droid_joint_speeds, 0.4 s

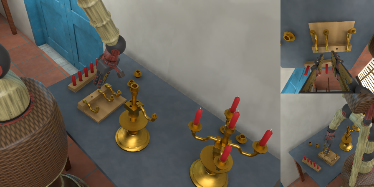R joints 3 2 70 83 37 37 -137, 457 81 862, -8 37 -93, -98 -19 1, 28. Torso joints 294. Base. Camera -22 -741 1700, 48 53 -70, 77 -64 4

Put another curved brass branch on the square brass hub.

[-0.01, 0.03, 0.00, -0.02, 0.00, 0.00, 0.01, 0.79, 0.000, 0.000, 0.000, 0.000]
